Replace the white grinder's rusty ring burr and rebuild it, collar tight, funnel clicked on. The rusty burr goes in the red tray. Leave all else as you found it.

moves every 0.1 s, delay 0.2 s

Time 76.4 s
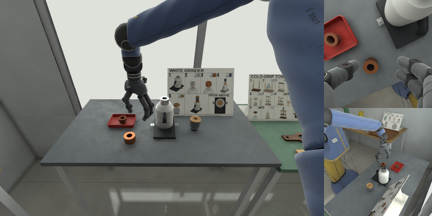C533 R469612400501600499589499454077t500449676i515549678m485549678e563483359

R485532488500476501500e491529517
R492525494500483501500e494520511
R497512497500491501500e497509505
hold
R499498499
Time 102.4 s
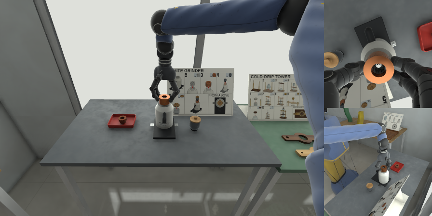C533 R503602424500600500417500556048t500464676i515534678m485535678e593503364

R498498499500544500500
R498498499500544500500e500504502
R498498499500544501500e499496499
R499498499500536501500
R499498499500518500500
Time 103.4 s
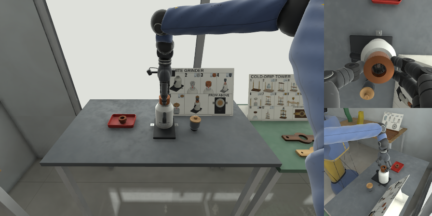C533 R503602424500600500503500600048t500464676i515534678m485535678e593503364

R499498499500499500500t500502500i500499500m500499500e496492497
Rt500499500i500501500m500501500e498495498
R499498499500497500500t500498500i500503500m500503500
R499499499500489500500t500497500i500503500m500503500
R499499499500479500500t500495500i500505500m500506500
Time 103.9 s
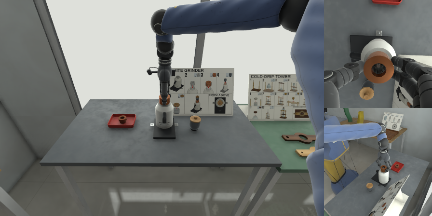C533 R503602424500600500500500600053t500462676i515537678m485537678e592500363

R500499498501466500500t500494500e498495498
R500498498501456500500t500497500m500503500
R500497499501451500500i500502500e496491497
R499498499500450500500
R499499499500451500500e493490497
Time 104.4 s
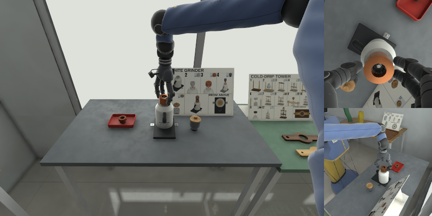C533 R503602424500600500447500585063t500456676i515541678m485542678e592497362

R499499500501451500500
R500498499501450500500
R500498499500450499500e492489496
R500498499500451499500
R499498499501451500500e491488495
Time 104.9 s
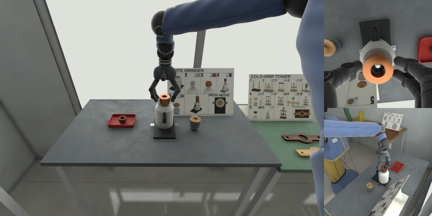C533 R503602424500600500400500498063t500457676i515542678m485542678e589490359

R499498499501450500500
R500498499501450500500e491488495
R499498499500450500500
R499498498500451500500e489488494
R499499499501451500500
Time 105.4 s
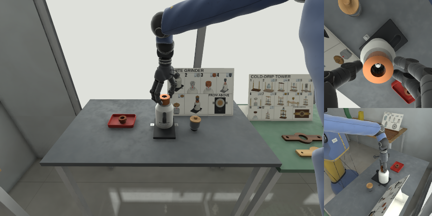C533 R503602425500600499442500418063t500457676i515542678m485542678e584482355

R499498499501450500500
R499498499501449500500e487486494
R499498498501448500500
R498498498500448500500
R499499499500449500500
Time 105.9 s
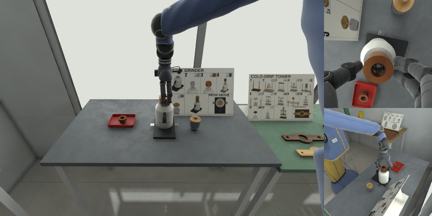C533 R503602425500600500533500406063t500457676i515542678m485542678e578474350

R499498499501451500500
R500498498501452500500e497498499
R500498498501453500500e501504502
R499499499500453500500e501505503
R499498499500452500500e500503503
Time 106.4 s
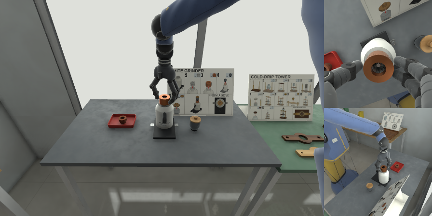C533 R503602425500600500595500469063t500457676i515542678m485542678e575470348

R499498498500452500500e500502503
R499499498501453500500e500503502
R499499498501453500500e500503502
R500498498500459500500e500503502
R500498499500476500500
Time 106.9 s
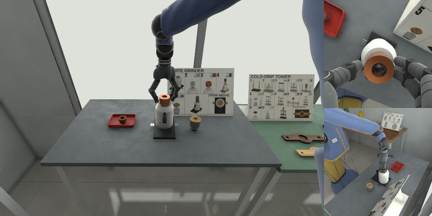C533 R503602424500600500583500555063t500457676i515542678m485542678e575470347

hold
hold
Rt500501500i500499500m500498499e503507506
R499498498500501500500t500509500i500490500m500490499e506510508
R500499499500502500500t500511500i500488500m500488500e506511508
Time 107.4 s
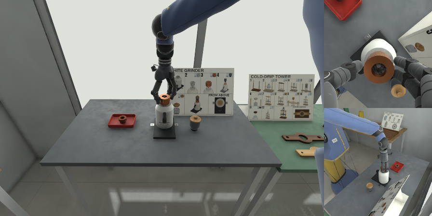C533 R503602424500600500570500572062t500457676i515542678m485541678e575470348

R499499499500503500500t500503500i500498500m500499500e506512508
R499499498500511500500t500506499i500496499m500495499e512520513
R498499498500521500500t500519494i500487496m500486496e517528517
R500499499500534500500t500530490i500476493m500475493
R500499499499544500500t500528490i500476493
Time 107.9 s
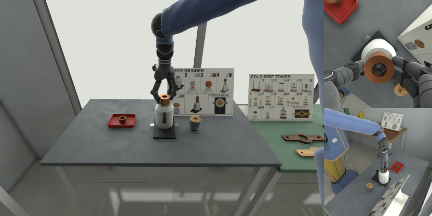C533 R503602424500600500581500558050t500464676i515536678m485536678e582478353

R499498499499549500500t500531489i500475493m500474493
R499498499500550500500
R499498499500549500500
R500498499499549500500
R500498498499550500500e504514508
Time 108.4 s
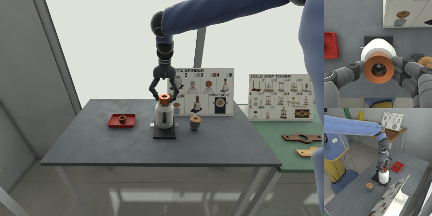C533 R503602424500600500599500484048t500465676i515534677m485535677e586485356

R500498498500550500500
R499498498500549500500
R500498498500549500500
R500498498499549500500e502513506
R499498498499548500500
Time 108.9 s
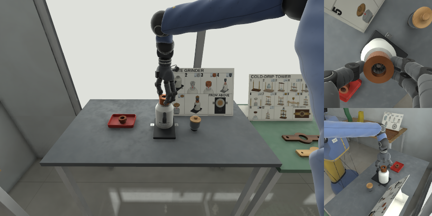C533 R503602425500600500538500407047t500464676i515534677m485534678e591495361

R499498498500541500500e498500501
R499498497500532500500e496494498
R499498497500528500500e496496499
R499498498499527500500e495494498
R499498498499527500500
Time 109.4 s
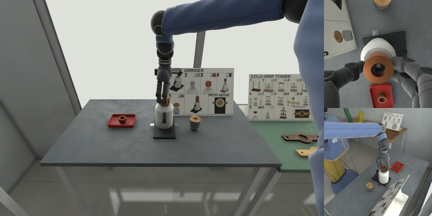C533 R503602425500600500468500405047t500464676i515534677m485534678e591494360

R499498498500527500500e500504502
R499498498500528500500
R499498498500528500500e501506503
R499498498500528501500e500502502
R499498498500528501500
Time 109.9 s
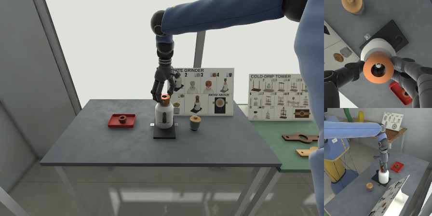C533 R503602425500600500429500430047t500464676i515534677m485534678e590494360

R499498498499528500500e499503502
R499498498499528500500e495496499
R498498498500528500500e497497499
R498498498500527501500
R499498498500521501500
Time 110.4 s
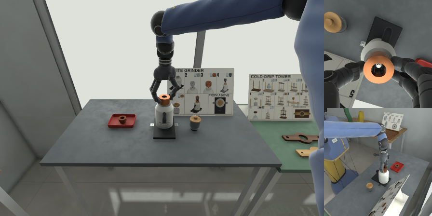C533 R503603424500600500402500479048t500464676i515534677m485534678e590493360

R500499499500495500500
hold
hold
hold
hold
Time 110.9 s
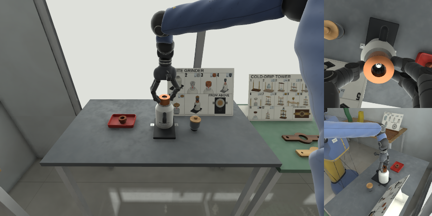C533 R503603425500600500401500484047t500465676i515534678m485534678e591494360

Rt500522493i500483496m500482495
Rt500507499i500495499m500495499
Rt500499500i500501500m500501500
R499497499t500498500i500502500m500502500
R499488498t500497500i500503500m500503500
R499477498501497500500t500496500i500504500m500505500e497488494
R500468498502490499500t500486500i500513500m500514500
R503465497504481499500
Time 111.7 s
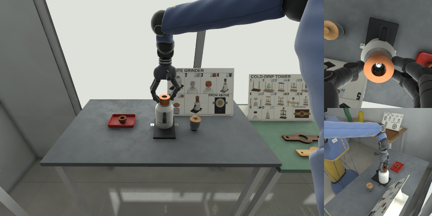C533 R503601425500600500401500484053t500462676i515537678m485537678e590493360

R511472495507469499500
R520483492509459497500i500504500e527484480
R526495490510455495500m500501500e531488479
R526503490510455494500e534493480
R526509490510455493500e535499483
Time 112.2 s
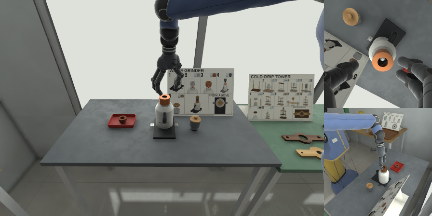C533 R509587423500599512423507436080t500448676i515550678m485550678e600481349

R526512490510455491500e540514490
R525515490511456489500e539520493
R525516491511456488500e537519491
R523516491511457486500e537526494
R523518490511458484500e536530495
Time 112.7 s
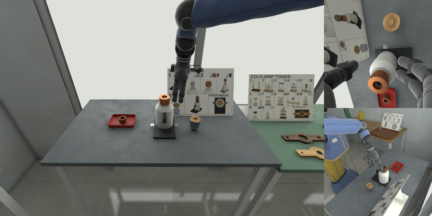C533 R524594419498595530499530405080t500448676i515550678m485550678e620486342

R523520492510458482500e535534496
R521519492511458481500e533530494
R520521492511460480500e528523492
R519521491511461478500e526522491
R517522492511463478500e527533494
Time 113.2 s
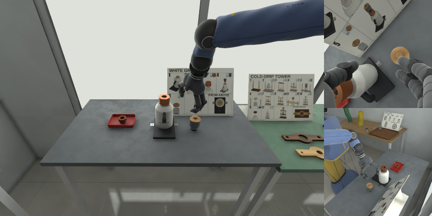C533 R536604416497589546575533443080t500448676i515550678m485550678e637500338

R515522494510466479500e525536496
R510518496508474482500e520536500
R505513497506482486500e514530502
R501507498503490492500
hold
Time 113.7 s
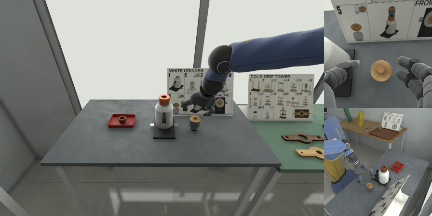C533 R544616414497581559600504501080t500448676i515550678m485550678e647515338

hold
hold
R500498499
hold
R500502499
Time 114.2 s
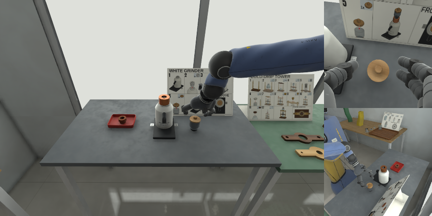C533 R544617413497580560600499507080t500448676i515550678m485550678e647516338

R500509498
R500516498501500500500e508524503
R499520499e508530505
R500521499e505523504
R499520499e503516503
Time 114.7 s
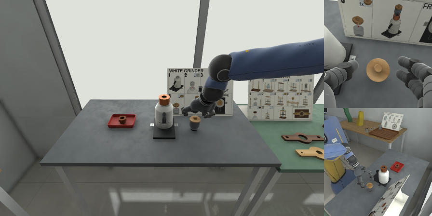C533 R545622413497580560600499507080t500448676i515550678m485550678e649523340

R499519498500500501500e503513501
R499517498
R500512498
hold
R499500499
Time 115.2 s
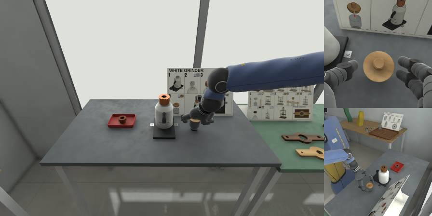C533 R545633413496580560600500506080t500448676i515550678m485550678e648528341

hold
hold
R499498499t500508501i500492500m500492500
R498498499501501500500t500512501i500488500m500488500
Rt500512500i500488500m500488500
R498499499t500512500i500488500m500488500
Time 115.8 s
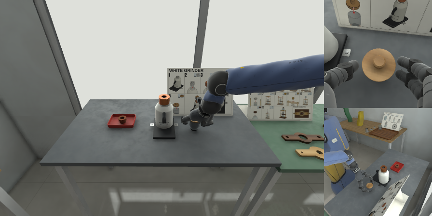C533 R544634413496579561600500506068t500454677i515545678m485545678e648528342

Rt500504500i500498500m500498500
Rt500508499i500494499m500494499
Rt500519494i500486496m500485496
R499497499t500530489i500477493m500476493
R500489499t500530489i500476493m500475493
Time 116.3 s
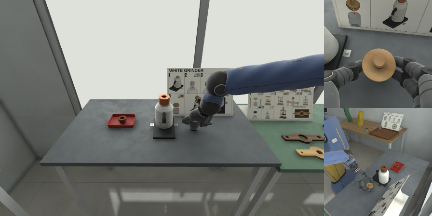C533 R544634413497579561600500506052t500463677i515536678m485537678e648528342

R499479499t500531489i500475493m500473493
R498467499500498500500
R496458499499497499500e506484489
R494450501499497499500e503479490
R489448502499496499500e500479492
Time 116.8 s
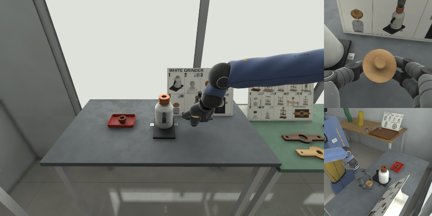C533 R543622413495579560600500508048t500465676i515535677m485536678e649523339

R484448503499496500500e495479495
R479450504499496500500e490477499
R473452506499496500500e483476504
R470456507499496499500e479476507
R465460508500496499500e475477510
